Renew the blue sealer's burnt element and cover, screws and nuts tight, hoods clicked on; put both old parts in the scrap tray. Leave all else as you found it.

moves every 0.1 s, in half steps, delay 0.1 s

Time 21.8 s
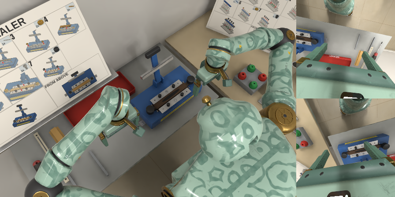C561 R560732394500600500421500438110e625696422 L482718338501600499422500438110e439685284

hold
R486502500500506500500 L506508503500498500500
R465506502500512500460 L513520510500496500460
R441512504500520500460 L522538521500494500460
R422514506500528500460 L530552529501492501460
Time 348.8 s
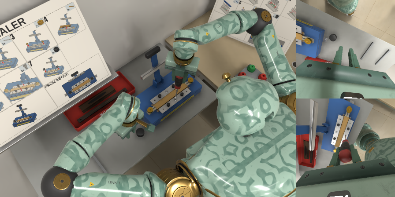C561 R533723396500600500599500484029e598677426 L487747349500600499436500423019e450680288

R501498498500378500500
R501498498500376500500
R501498498500376500500
R502498501500376500500
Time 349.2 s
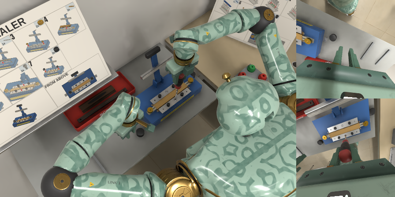C561 R533723395500600500574500567029e599674425 L487747349500600499436500423019e450680288

R502498501500376500500
R502498501499376502500
R500500500499376502500
R500500500500376500500
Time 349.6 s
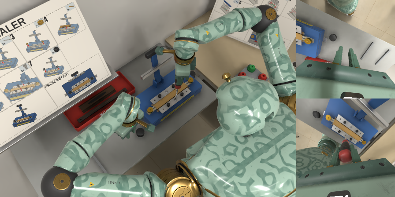C561 R533723396500600500494500600029e600672424 L487747349500600499436500423019e450680288

R500498500500376500500
R501498498500376500500
R501498498500376500500
R500498500500376500500
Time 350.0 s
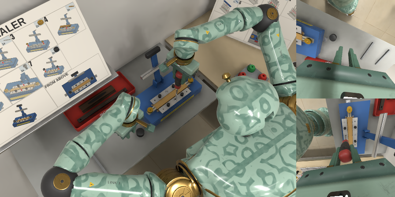C561 R533723396500600500418500557029e600671423 L487747349500600499436500423019e450680288

R500498500500378500500
R500500500500378500500
R501500498500384500500
R501502498500426500500
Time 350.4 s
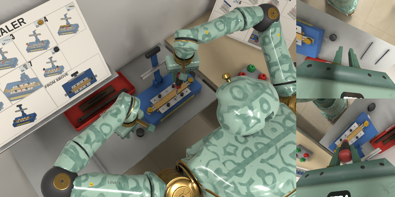C561 R533723396500600500404500473029e600669423 L487747349500600499436500423019e450680288

R500506500500480500500
R500506500500544500500
R500504500500594500500
R503504500500620500500
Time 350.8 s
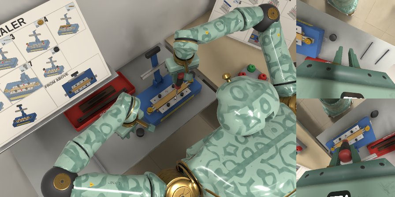C561 R533724396500600500404500473029e600670423 L487747349500600499436500423019e450680288

R503504500500626500500
R503504500500626500500
R500504500501626498500
R500504500501626498500
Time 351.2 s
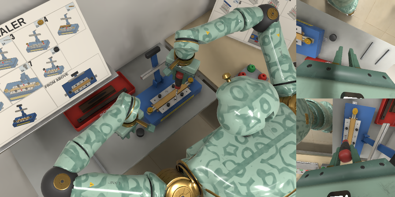C561 R533724396499600500419499558029e601671423 L487747349500600499436500423019e450680288

R501504498501626498500
R503504500500626500500
R503504500500626500500
R501504498501626498500
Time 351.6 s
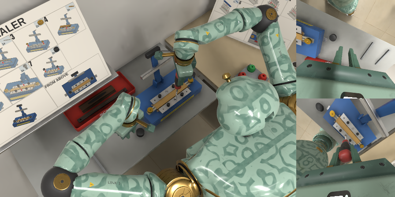C561 R533724396499600500495500600029e600672424 L487747349500600499436500423019e450680288

R501504498501626498500
R500504500501626498500e492518506
R500504500500626500500
R500504500500626500500
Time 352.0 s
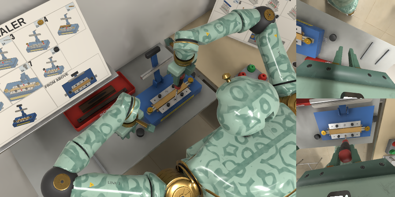C561 R533724395500600500575500566029e599674425 L487747348500600499436500423019e450680288

R500504500500624500500
R500504500501626498500
R498504499500626500500
R500504500500626500500
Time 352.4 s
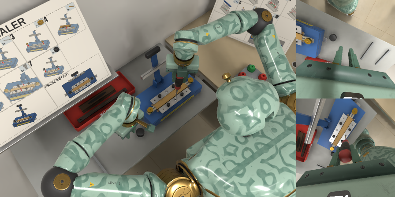C561 R533724395500600500599500483029e598677426 L487747348500600499436500423019e450680288

R500504500500626500500
R500504500500626500500
R500504500500618500500
R500504500500576500500
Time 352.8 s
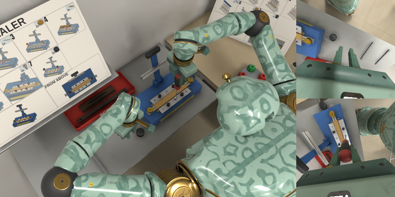C561 R532724395500600501549500413029e597680427 L487747349500600499436500423019e450680288

R500504500499530502500
hold
hold
R500500500
R500496500500494500500
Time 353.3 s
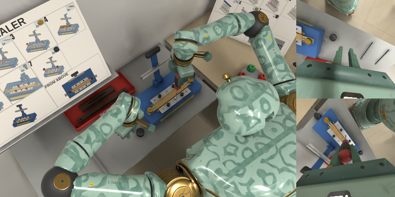C561 R533724395500600500528500404029e597681427 L488747349500600499436500423019e450680288

R500494500500452500500
R500496500500406500500
R501498498500382500500
R503498500500376500500
